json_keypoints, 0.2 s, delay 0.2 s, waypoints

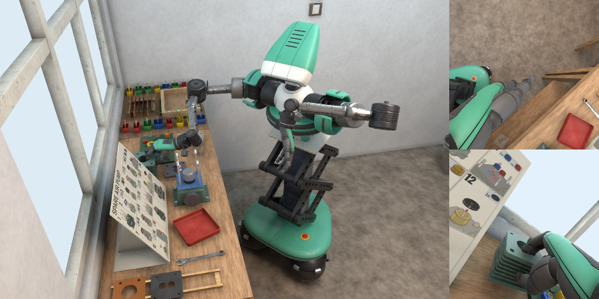R 664 -345 83, 34 -40 -85, 54 -66 52, 23, tips 12 28 124, 24 65 125, 5 67 126, -10 43 56, -22 42 51. L 472 158 209, 75 -35 -56, 30 -57 76, 10, tips 69 -88 87, 29 -110 120, 5 -116 127, -18 -109 121, -41 -93 105. Base. Camera 1450 824 1057, -61 -56 -56, -66 75 -4
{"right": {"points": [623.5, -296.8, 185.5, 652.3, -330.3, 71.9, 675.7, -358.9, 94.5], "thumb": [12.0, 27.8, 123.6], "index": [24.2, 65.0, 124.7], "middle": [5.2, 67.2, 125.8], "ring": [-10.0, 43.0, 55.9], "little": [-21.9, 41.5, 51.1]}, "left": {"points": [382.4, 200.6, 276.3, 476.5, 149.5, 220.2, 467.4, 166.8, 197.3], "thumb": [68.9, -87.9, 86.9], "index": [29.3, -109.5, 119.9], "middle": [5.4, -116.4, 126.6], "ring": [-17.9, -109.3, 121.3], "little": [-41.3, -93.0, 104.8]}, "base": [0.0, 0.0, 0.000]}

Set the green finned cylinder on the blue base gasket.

{"right": {"points": [617.3, -289.2, 214.2, 652.5, -329.7, 105.9, 667.4, -348.1, 121.3], "thumb": [21.3, 72.0, 100.6], "index": [20.7, 43.2, 115.8], "middle": [5.2, 45.0, 114.0], "ring": [-10.4, 42.4, 55.9], "little": [-21.3, 41.1, 51.5]}, "left": {"points": [379.2, 202.0, 276.9, 473.9, 150.6, 221.8, 464.6, 168.0, 198.2], "thumb": [68.3, -87.2, 86.9], "index": [29.3, -109.6, 119.9], "middle": [5.5, -116.2, 126.6], "ring": [-18.0, -109.3, 121.3], "little": [-41.4, -93.4, 105.0]}, "base": [0.1, 0.0, 0.000]}
